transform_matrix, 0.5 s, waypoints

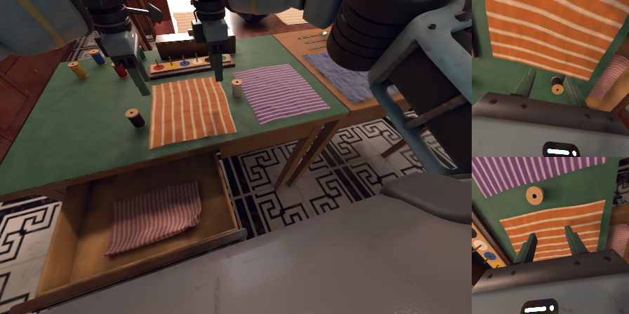R 678 -100 888, 1 1 -100, -100 0 -1, 55. L 677 97 884, 0 0 -100, -100 0 0, 55. Base. Camera 228 -20 1132, 52 -16 -84, -29 -96 0
right matrix: -0.005 -1.000 0.005 0.678 -1.000 0.005 0.008 -0.100 -0.008 -0.005 -1.000 0.888; gripper: 0.055
left matrix: 0.003 -1.000 -0.004 0.677 -1.000 -0.003 0.003 0.097 -0.003 0.004 -1.000 0.884; gripper: 0.055
base: 0.000 0.000 0.000

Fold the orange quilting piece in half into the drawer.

right matrix: -0.048 -0.999 0.005 0.678 -0.999 0.048 0.006 -0.100 -0.007 -0.005 -1.000 0.793
left matrix: -0.038 -0.999 0.004 0.686 -0.999 0.038 0.000 0.098 0.000 -0.004 -1.000 0.793
